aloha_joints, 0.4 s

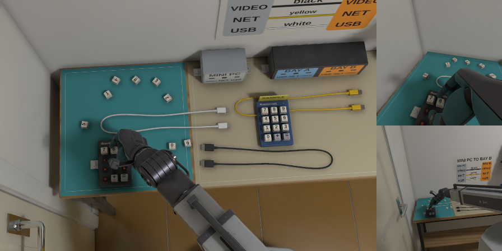R joints -22 78 70 6 -36 51, 663 304 64, 4 60 -80, 94 -29 -17, 12, tips 15 26 122, 15 70 123, 6 36 87, -8 31 78, -18 33 70. Torso joints 652. Base. Camera 322 224 1340, 26 -10 -96, -34 -94 1
[-0.389, 1.354, 0.070, 0.098, -0.623, 0.888, 0.13, 0.015, 0.026, 0.122, 0.015, 0.070, 0.123, 0.006, 0.036, 0.087, -0.008, 0.031, 0.078, -0.018, 0.033, 0.070, 0.652, 0.000, 0.000, 0.000]

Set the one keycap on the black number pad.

[-0.285, 1.408, 0.136, 0.327, -0.722, 0.421, 0.05, 0.016, 0.033, 0.121, 0.016, 0.064, 0.122, 0.006, 0.036, 0.085, -0.009, 0.031, 0.077, -0.018, 0.032, 0.070, 0.653, 0.000, 0.000, 0.000]
